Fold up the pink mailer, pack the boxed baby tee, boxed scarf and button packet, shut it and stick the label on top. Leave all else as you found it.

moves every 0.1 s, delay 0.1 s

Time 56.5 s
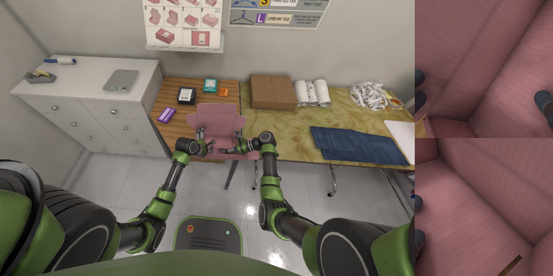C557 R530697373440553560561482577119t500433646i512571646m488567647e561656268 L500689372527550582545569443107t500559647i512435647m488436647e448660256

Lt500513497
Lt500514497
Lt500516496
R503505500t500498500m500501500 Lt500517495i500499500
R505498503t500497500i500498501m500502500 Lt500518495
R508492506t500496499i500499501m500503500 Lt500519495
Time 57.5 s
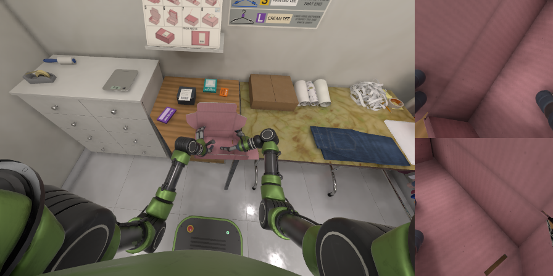C557 R533692374444556561562480576112t500436646i512568647m488562647e561656268 L500689372527551582545569443109t500561647i512436647m488436647e448660256

R518473496485518500500t500512500m500489500 Lt500522492i500498499
R518475495484518500500t500510501i500491502m500493501 Lt500523492
R518475495483518500500t500522500i500479503m500484501 Lt500523491
R519478497483518500500t500503500i500495500m500496500 Lt500523491
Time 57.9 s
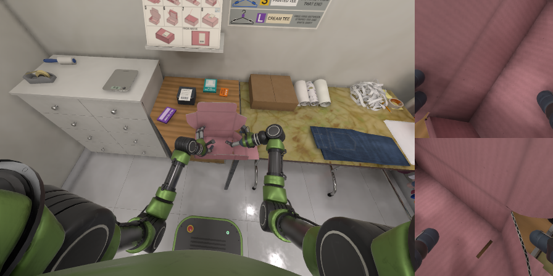C557 R540683373456566560576492564091t500450646i512565648m488551647e562656267 L500688372527550582545569443110t500563647i512435646m488436647e448660256

R521483499484518500500i500493498m500499499 Lt500524491
R524491501484518501500i500496498 Lt500524491
R527498503484518501500i500492499 Lt500524491
R529503505483518501500t500507500i500498501m500495500 Lt500525490i500499500
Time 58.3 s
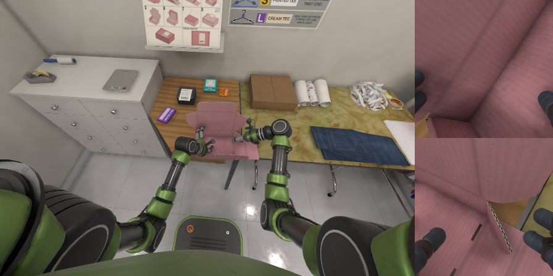C557 R547678372468577555588503547081t500452646i512553647m488547647e563656269 L500688372527550582545569443111t500563646i512435646m488436647e448660256

R530505506483518500500t500499500i500496500m500501500
R530506507484518500500m500501500 Lt500526490
R530507507484519500500
R530508507484519500500
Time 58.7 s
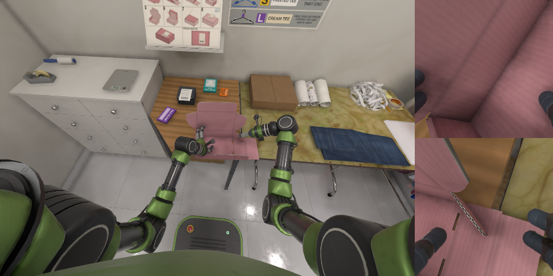C557 R557680373478587544596511526079t500452646i512549647m488547647e565654273 L500688372527550582545569443112t500564646i512435647m488436647e448660256

R530508507483518500500 Lt500526489
R525512510484516501500 Lt500526489
R518517514484513503500 Lt500527489i500498500
R504527519485509505500
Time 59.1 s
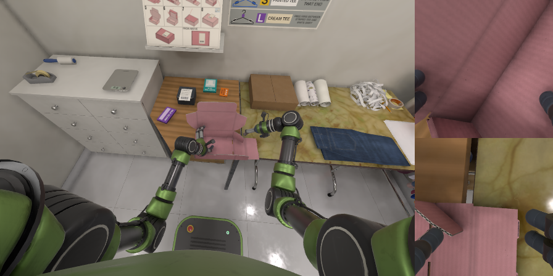C557 R566682375484593532599514506080t500451646i512548647m488548647e568651278 L500688373527550582545569444112t500565646i512435647m488436647e448660256

R491534523488504508500
R483529507496502505500
R480515483506501500500 Lt500527488
R474503465513502495500
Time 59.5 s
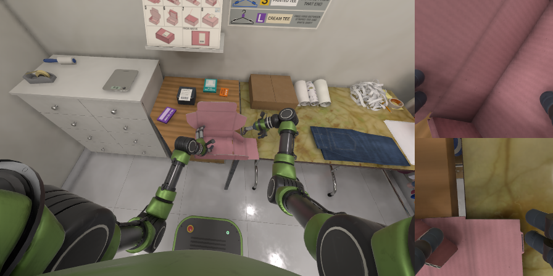C557 R565693380480596520598522496080t500451646i512548647m488548647e569649283 L500688372527550582545569443113t500565646i512435647m488436647e448660256

R466497462517503493500 Li500499499
R459496473518503492500
R456498485520503493500 Lt500528488i500500499
R459499498521502493500 Li500501501
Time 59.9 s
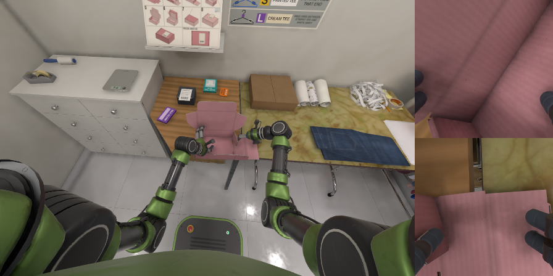C557 R554692370488591539599514496080t500451646i512548647m488548647e560657263 L500688373527550583545569444114t500565646i512434646m488436647e448660257

R463500507522502494500 Li500501501
R469500517522502494500
R474501522522502495500
R482501519516501496500t500499499
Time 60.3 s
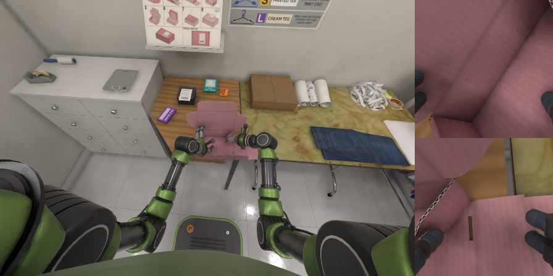C557 R542692373496580560600508496080t500452646i512548647m488548647e557659253 L500688373527550583545569444114t500566646i512435647m488436647e449660257

R491501511
R497501505504500500500 Lt500527487
R500501502t500499500
Rt500499500
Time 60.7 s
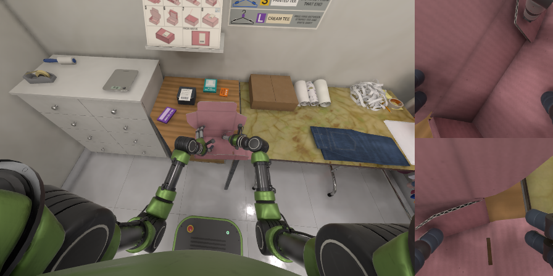C557 R538691377499572569600505496080t500451645i512548647m488548647e557659252 L500688373527550583545569444114t500566646i512435647m488436647e449660256

R501500501500500500500
hold
Rt500499501 Li500500499
R501496495499500500500
R504483481495500500500
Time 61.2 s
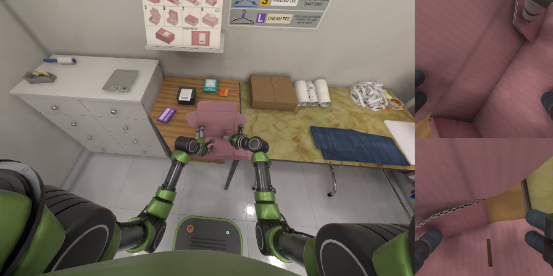C557 R538691377498572569600506497081t500450646i512548647m488548647e557659252 L500688373527550583545569444113t500566645i512435646m488436647e449660256

R509473467492500500500
R516469458491500499500 L501514497
R524475454491500498500t500501500 Lt500528488
R533483454492500496500
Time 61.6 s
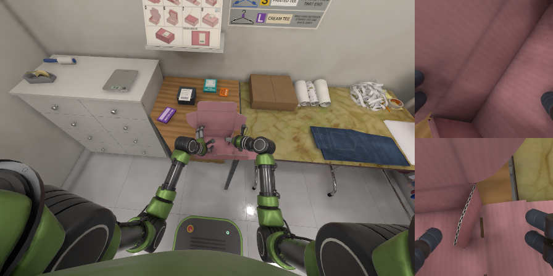C557 R542682365499578563600504496081t500450646i512548647m488548647e557660246 L500688373527550583545569444114t500566645i512435646m488436647e449660257

R539490456492500495500 Li500500501
R543495456492500494500
R541500456493500494500
R535507453494500493500
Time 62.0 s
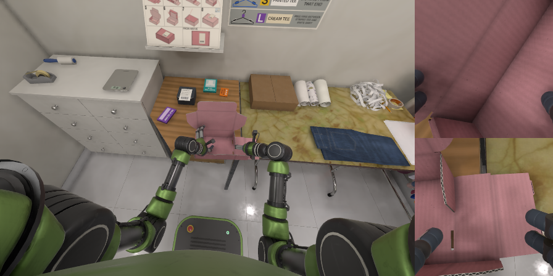C557 R554679351503582557600499497081t500450646i512548647m488548647e556660240 L500688373527550583545569444114t500566646i512435647m488436647e449660257

R525518456496500494500
R513530467497501495500
R505534487497501497500
R503524514495501499500
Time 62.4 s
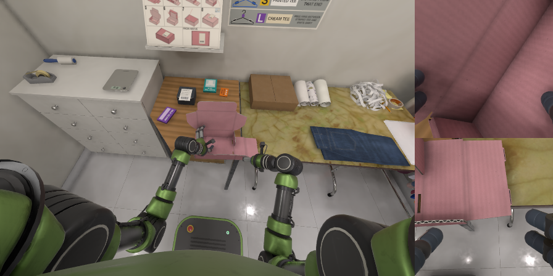C557 R562685338508584553600493496081t500450646i512548647m488548647e553659229 L500688373526550583545569444114t500566646i512435647m488436647e449660257

R501512534493500502500
R494502546490500504500
R483500545487500505500
R471500539485501505500
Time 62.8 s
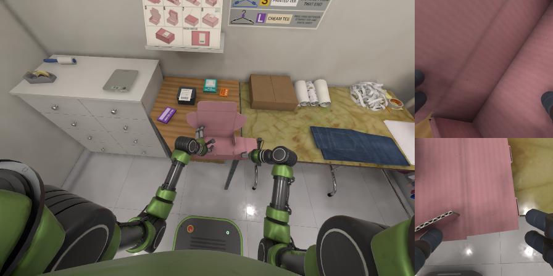C557 R560690350506590544600495497080t500451646i512548647m488548647e557660243 L500688373526550583545569444114t500566646i512435647m488436647e448660257

R462500528485501506500
R455501513486501506500t500500499
R454501498487500506500t500499499
R457503482487500506500 Lt500527487
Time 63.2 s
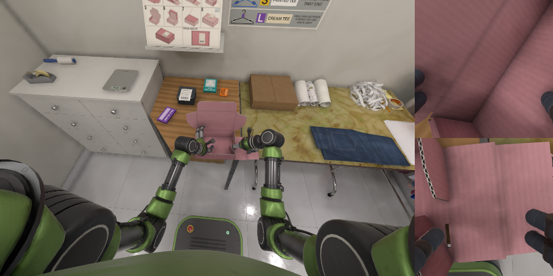C557 R548690356501595530600500496079t500452646i512548647m488548647e558659255 L500688373526550583545569444114t500566646i512435647m488436647e449660256

R466503476488499505500 Li500500499
R480503481
R493497495497501504500t500506500i500494500m500495500
R504485512502505510500i500490500
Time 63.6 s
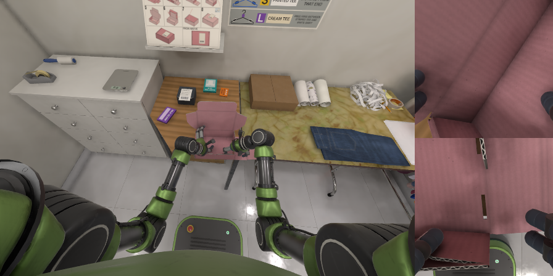C557 R537691349496598519600504496080t500452645i512548647m488548647e557659255 L500688373526550583545569444113t500566645i512435646m488436647e449660256

R511476522505509515500t500506501i500496500m500495500 Lt500528488
R519473523507511519500t500505501i500495500m500495500
R527479515507512520500i500497500m500495500
R536489503507512521500t500506500i500495500
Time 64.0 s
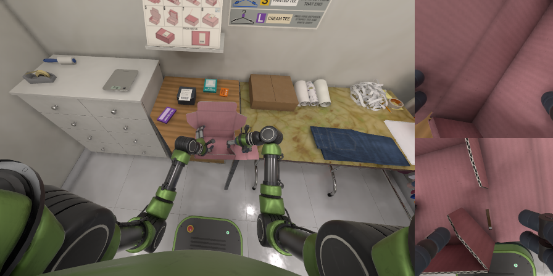C557 R542683356480594526596525486065t500459646i512540647m488541647e559658257 L500688373527550583545569444114t500566645i512435646m488436647e449660256

R544498492507512521500t500501500i500499500m500498500
R548504485507512520500i500499500m500499500
R548507480507512520500
R543512477507512520500
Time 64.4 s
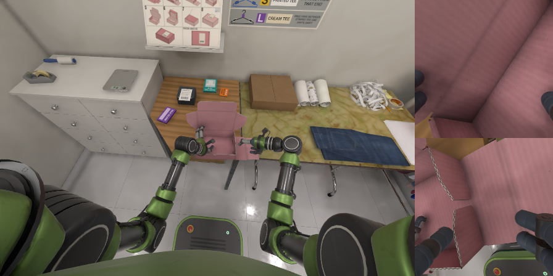C557 R556682352462585537584548476061t500461646i512538647m488539647e560659249 L500688373527550583545569444114t500566645i512435646m488436647e449660257

R537518473506512520500
R530525469506512520500
R524530466506512520500
R520534464507512520500
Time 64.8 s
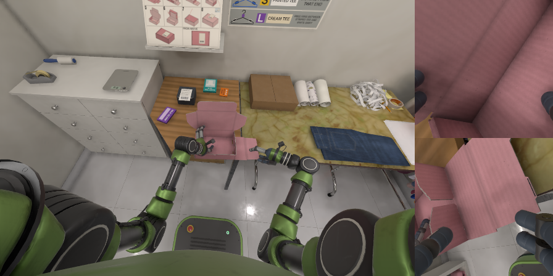C557 R567689342449571549567569470061t500461646i512538647m488539647e556660241 L500688373527550583545569444114t500566645i512435646m488436647e448660257

R517537466507512519500
R514542471506510517500
R509548481504508514500
R502556496502505508500 Lt500527488
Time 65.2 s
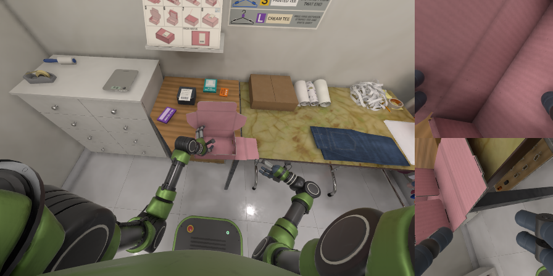C557 R572702332443555561547583469061t500461646i512538647m488539647e553660238 L500688373526550583545569444114t500566645i512435646m488436647e449660257

R497554512
R497540526
R498523530
R500509522
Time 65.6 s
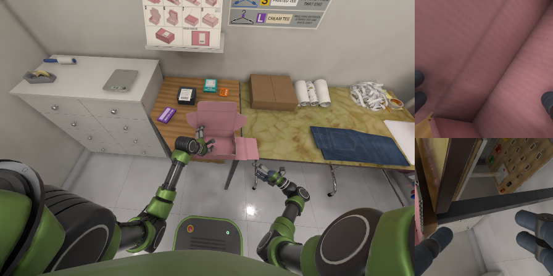C557 R571716337442552563543585469061t500461646i512538647m488539647e557660242 L500688373526550583545569444114t500566645i512435646m488436647e448660257

R500503511
hold
hold
hold
hold
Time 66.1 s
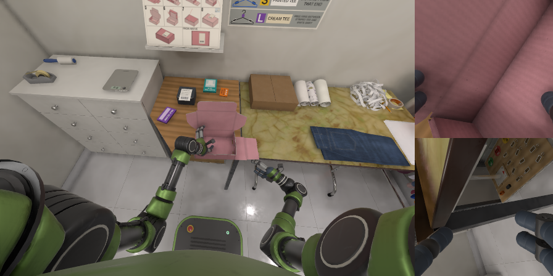C557 R571717341443553562544584469061t500461646i512538647m488539647e561660246 L500688373526550583545569444114t500566645i512435646m488436647e449660257

R501501501
R501502501
hold
R501501501
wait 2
R501488502501499499500
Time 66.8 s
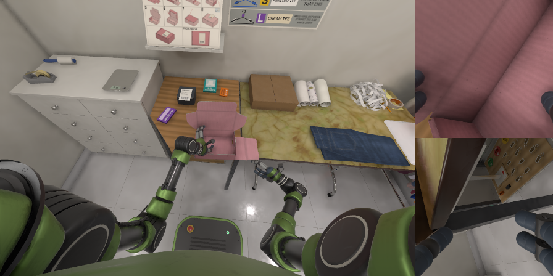C557 R572717341443553562544584469061t500461646i512538647m488539647e561660246 L500688373526550583545569444114t500566645i512435646m488436647e449660257

R501474505502498497500
R500460507503497495500
R497453510504497493500t500501500
R490451512504495491500i500499500m500498500 Lt500527488
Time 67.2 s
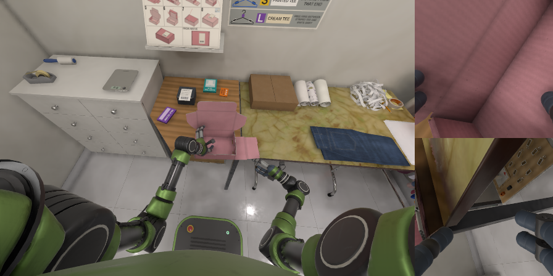C557 R572709342443554562548583472061t500461646i512538647m488539647e558660243 L500688373526550583545569444114t500566645i512435646m488436647e448660257

R482451514505494490500m500499500
R475453515505492489500t500499500i500498500m500498500
R469456516504493489500t500497500i500500499m500499500
R463463518502498492500
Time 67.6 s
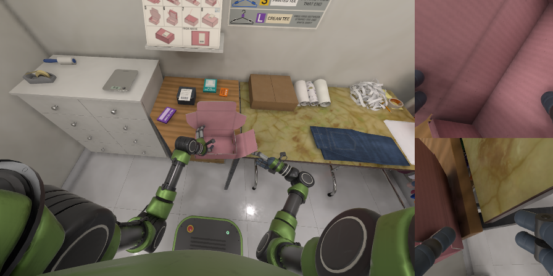C557 R566692346445557561559578480057t500463646i512537647m488538647e556660241 L500688373526549583546569444114t500566645i512435646m488436647e448660257

R458471518499504495500t500495500i500502500m500502500
R454480518498510497500t500495500
R453486518497513496500t500494500i500503501m500503500
R453493517497515493500t500494500i500502500
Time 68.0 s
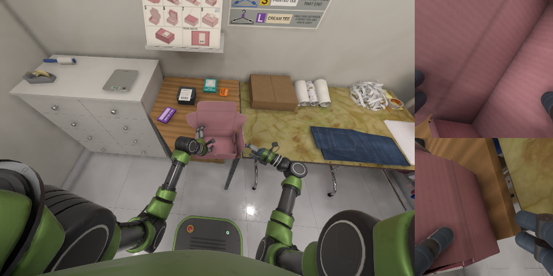C557 R552683352453562563564573476062t500460646i512539647m488539647e553660234 L500688373526549583546569444114t500566645i512435646m488436647e448660256

R456499515498516490500t500494500i500503500m500503500
R466505512500512486500m500502500
R477509509502506482500t500494500i500502500m500502500
R486511508503501480500i500502500
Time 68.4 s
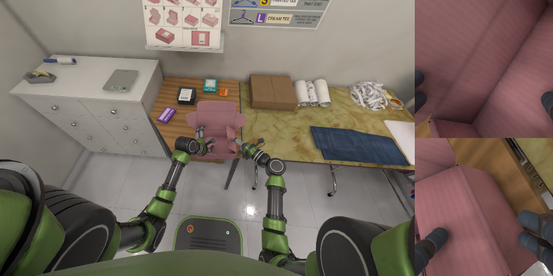C557 R540682357469567567566566465069t500455645i512541647m488541647e554659229 L500688373526549583546569444114t500566645i512435646m488436647e448660257

R490512507502499480500t500498500
R493509506501498486500m500501500
Rt500501500
Rt500502500
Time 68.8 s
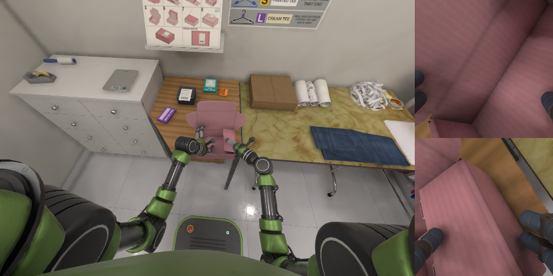C557 R536686359485570569579551466074t500452645i512543647m488542647e556659229 L500688373526549583546569444114t500566645i512435646m488436647e448660256

R500502501500500499500t500503500
Rt500503500
Rt500504500
Rt500504500
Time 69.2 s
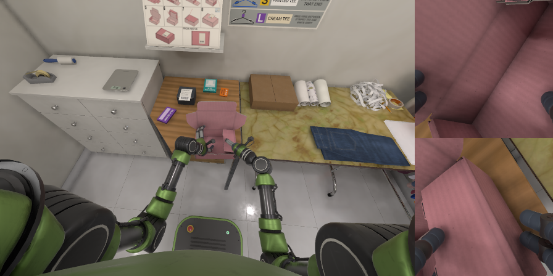C557 R536686360485570570580550467073t500453645i512543647m488543647e556659229 L500688373526549583546569444114t500566645i512435646m488436647e448660256

R500502501500498498500t500503500i500498500m500498500
R500505503499496493500t500509500i500493500m500493500
R500507505499493489500t500517499i500487499m500487499
R499508506499492487500t500528494i500479496m500479496
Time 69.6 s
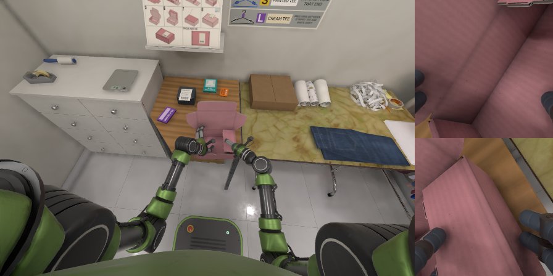C557 R536687360486571569583546469066t500457645i512540647m488540647e556659231 L500688373526549583546569444114t500566645i512435646m488436647e448660257

R499508506499491487500t500530492i500478495m500477495 Lt500526489
R499508507499491487500t500515496i500489498m500485497
R498508507499491486500t500499501i500502501m500495500
R498509506499490485500t500487504i500509502m500504501 Lt500527488
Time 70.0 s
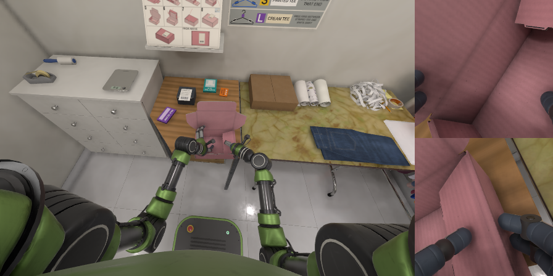C557 R536689361490573567591534476028t500481640i512521643m488531645e556660234 L500688373526549583546569444113t500566646i512435646m488436647e448660257

R498510505498490485500t500490503i500506501m500502501
R500511503498489485500t500494502i500504501m500502501
R501510503498489484500t500502501i500499501m500498500
R502510503499489484500t500505501i500497501m500496500
